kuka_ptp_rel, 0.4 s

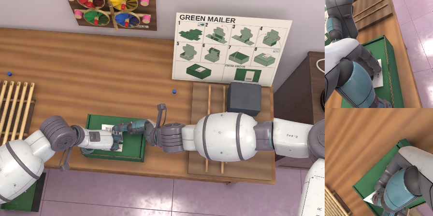R joints 98 27 -115 109 -133 24 6, 593 187 959, 3 98 -20, 36 -20 -91, 0, tips 21 45 153, 24 71 155, 9 55 79. L joints 54 66 -56 118 81 -62 -33, 522 255 927, 0 16 -99, -25 96 15, 71, tips 21 -12 154, 30 -101 155, 6 -105 154. Torso joints 540. Base. Camera 281 18 2100, 32 1 -95, 2 -100 0

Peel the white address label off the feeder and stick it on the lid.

R: PTP_REL {A1 0.00, A2 0.04, A3 0.02, A4 0.05, A5 -0.04, A6 0.02, A7 0.01}
R: GRIP(17.2)
R: SET_thumb({thumb_x -0.1, thumb_y -6.8, thumb_z 0.0})
R: SET_index({index_x -1.7, index_y 13.5, index_z -1.1})
R: SET_middle({middle_x 0.0, middle_y -3.3, middle_z 8.8})
L: PTP_REL {A1 0.01, A2 0.00, A3 0.00, A4 0.05, A5 -0.03, A6 -0.01, A7 0.05}
L: GRIP(78.3)
L: SET_index({index_x -0.7, index_y -2.6, index_z -0.7})
